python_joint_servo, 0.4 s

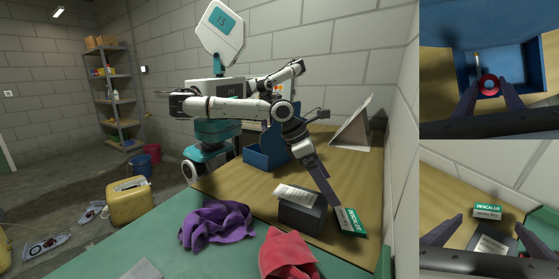R joints 94 37 -97 70 -90 54 -172, 695 -200 116, 48 24 -84, 45 -89 0, 127. L joints 114 32 -104 134 94 -76 94, 327 94 119, 17 -1 -99, -11 -99 -1, 50. Torso joints 332. Base. Camera 828 -747 437, -72 61 -32, 66 75 -6
right.servo_j([1.639, 0.640, -1.700, 1.229, -1.566, 0.945, -3.003])
right.gripper.move(0.127)
left.servo_j([1.996, 0.554, -1.822, 2.333, 1.648, -1.333, 1.636])
left.gripper.move(0.050)
torso.move(0.332)
base.move(0.000, 0.000, 0.000)

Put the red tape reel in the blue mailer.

right.servo_j([1.637, 0.641, -1.699, 1.228, -1.564, 0.944, -3.006])
left.servo_j([1.982, 0.440, -1.804, 2.282, 1.648, -1.319, 1.702])
left.gripper.move(0.046)
